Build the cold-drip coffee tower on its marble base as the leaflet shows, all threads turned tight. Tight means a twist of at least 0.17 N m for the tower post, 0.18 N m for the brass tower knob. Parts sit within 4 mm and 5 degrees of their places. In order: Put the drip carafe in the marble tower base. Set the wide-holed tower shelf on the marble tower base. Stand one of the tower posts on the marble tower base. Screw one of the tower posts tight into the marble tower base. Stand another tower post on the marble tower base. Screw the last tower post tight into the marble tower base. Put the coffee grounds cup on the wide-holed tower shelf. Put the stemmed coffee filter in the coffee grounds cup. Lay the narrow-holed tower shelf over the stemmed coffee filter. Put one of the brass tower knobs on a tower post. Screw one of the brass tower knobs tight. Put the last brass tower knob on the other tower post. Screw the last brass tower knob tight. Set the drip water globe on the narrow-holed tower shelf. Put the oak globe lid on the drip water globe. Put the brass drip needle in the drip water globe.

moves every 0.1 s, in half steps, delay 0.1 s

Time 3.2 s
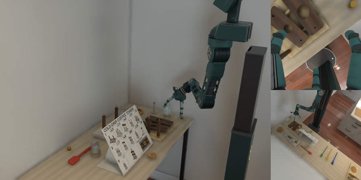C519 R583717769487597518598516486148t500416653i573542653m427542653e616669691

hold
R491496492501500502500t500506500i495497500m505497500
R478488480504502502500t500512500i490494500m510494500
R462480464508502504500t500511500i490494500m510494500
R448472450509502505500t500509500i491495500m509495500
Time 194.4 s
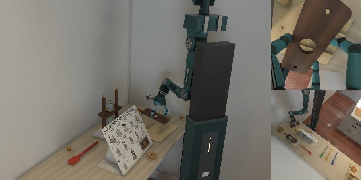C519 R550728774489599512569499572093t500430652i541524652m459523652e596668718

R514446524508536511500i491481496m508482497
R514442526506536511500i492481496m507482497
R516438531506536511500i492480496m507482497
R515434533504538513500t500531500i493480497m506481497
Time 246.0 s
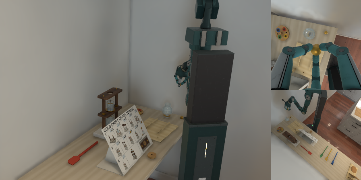C519 R591680806496592539569530434021t500482652i516509652m484509652e603682730

Ri486494493m513492493
Ri486494493m513492493
Ri486494493m513492493
Ri486494493m513492493
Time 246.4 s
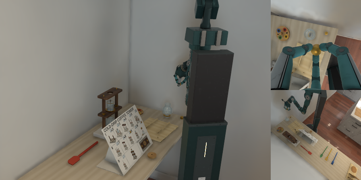C519 R591680807496592539569531434021t500482652i516509652m484509652e603682730

Ri486494493m513492493
Ri486494493m513492493
Ri486494493m513492493
Ri486494493m513492493
Ri486494493m513492493
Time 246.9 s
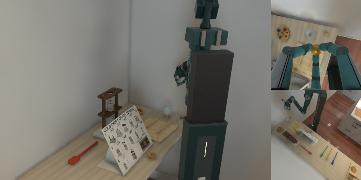C519 R591680806496592539569531434021t500482652i516509652m484509652e603682730

Ri486494493m513492493
R496498500500498500500i486494493m513492493
R480494497500492500500i486494493m513492493
R458488494500484500500i486494493m513492493
R431482492500474500500i486495493m513492493
R415478489500466500500i486495493m513492493
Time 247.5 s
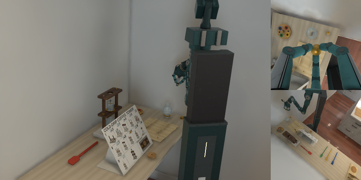C519 R585678806493592538574531440021t500482652i516509652m484509652e601682732

R405476488500464500500i486495493m513492493
R403474488500462500500i486495493m513492493
R405472490500462500500i486495493m513492493
R407472489500462500500i486495494m513492493
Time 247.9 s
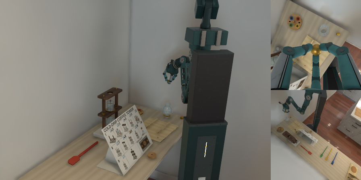C519 R565673803484592535587530461021t500482652i516509652m484509652e595679740

R409472489500462500500i486495494m513492493
R409472489502462500500i486495494m513492493
R407472489500462498500i486495493m513492493
R401472492500462498500i486495493m513492493
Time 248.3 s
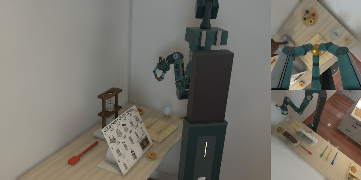C519 R546667801476592531595529486021t500482652i516509652m484509652e587674748

R397472494500462500500i486495493m513492493
R395474494500464500500i486495494m513492493
R393476494500466498500i486495494m513492493
R393478492500468498500i486495494m513492493
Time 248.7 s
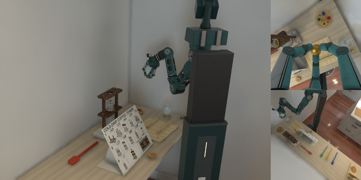C519 R525662800471593523595528511021t500482652i516509652m484509652e575666755

R393478490500466498500i486495494m513492493
R395480486500466496500i486495494m513492493
R401482482500464494500i486495493m513492493
R409486477500464494500i486495493m513492493
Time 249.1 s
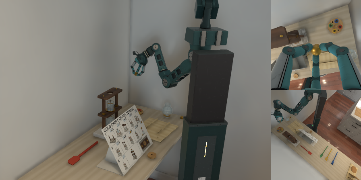C519 R503658797469594515591525533021t500482652i516509652m484509652e561655759

R420490475498464492500i486495493m513492493
R432494472495464490500i486495494m513492493
R444496469495464490500i486495494m513492493
R454500467497464490500i486495494m513492493
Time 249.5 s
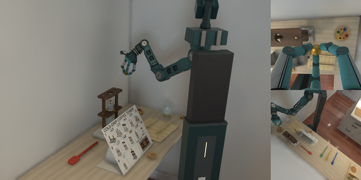C519 R487657791473596505581520556021t500482652i516509652m484509652e551644760

R462504464497464490500i486495494m513492493
R468508462495464488500i486495494m513492493
R474512461493466488500i486495494m513492493
R478516465493468490500i486495494m513492493
